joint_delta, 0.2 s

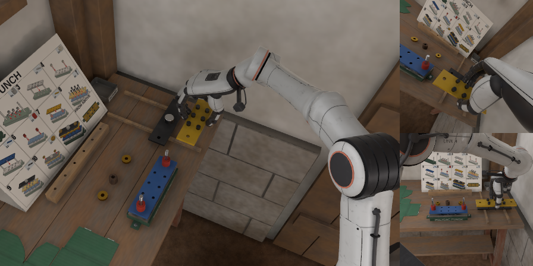R joints 99 31 83 26 57 -91, 75 -686 117, 2 -2 -100, 69 -72 3, 52, tips 21 28 176, 34 101 178, 9 101 178, -14 58 83, -30 58 75. Torso joints 460. Base. Camera 487 -39 997, -35 -52 -78, -90 42 12

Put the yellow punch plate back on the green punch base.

R477445519465521548485t502527494i498486497m500487496r499501497l500501498 B500500500
